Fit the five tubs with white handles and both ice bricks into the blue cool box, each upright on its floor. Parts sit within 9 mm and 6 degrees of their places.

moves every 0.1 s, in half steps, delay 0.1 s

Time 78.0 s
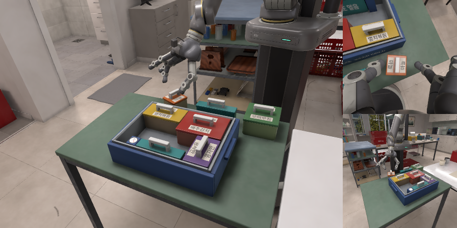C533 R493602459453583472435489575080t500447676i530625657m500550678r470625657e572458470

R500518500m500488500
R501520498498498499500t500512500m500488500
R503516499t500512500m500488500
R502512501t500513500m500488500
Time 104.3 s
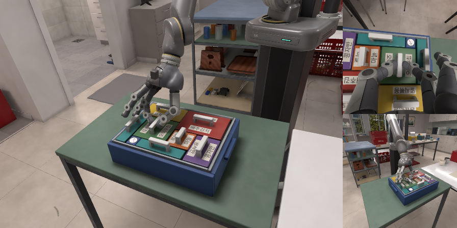C533 R479605402469584456411491545008t500483675i530596676m500514676r470594676e534475492

Rt500505498i500499500m500493497
R502488501t500499500i500500499m500501500
R502474501t500498500i500501500m500502500
R501454503t500497500m500503500
R504438505t500495500i500502499m500504500r500502499
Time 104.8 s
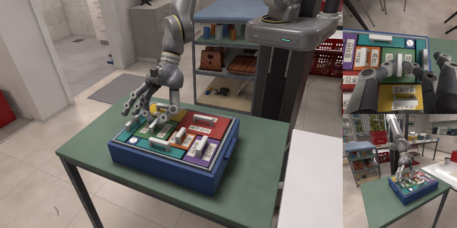C533 R479602402469584456411490545011t500482675i530595675m500516677r470594676e534474494

R511422509t500486501i500514492m500514501r500515492
R521412516t500485501i500517490m500515501r500517491
R528416523i500516490r500517490
R530426527i500514490r500515490
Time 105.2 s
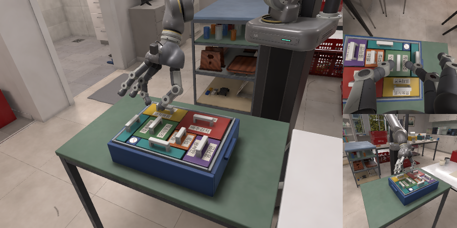C533 R481585404468584456411490545032t500471676i530607670m500527677r470605671e537468506

R528446523i500511492m500503500r500513490
R521464519i500508494r500510492
R511484509t500499500i500505496r500506495
Ri500503497
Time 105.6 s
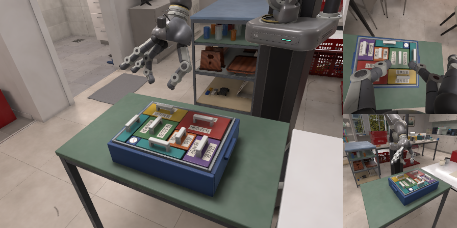C533 R487573409468584456411490545045t500465676i530621660m500533678r470621660e545461515

hold
R500500500
hold
hold
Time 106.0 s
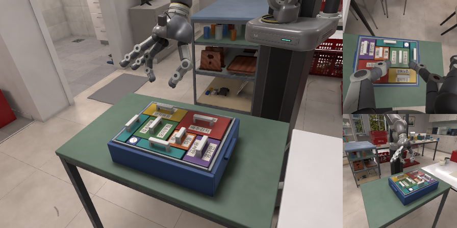C533 R487572410469584456411490545045t500465676i530624657m500533678r470625657e545461515

hold
hold
hold
hold
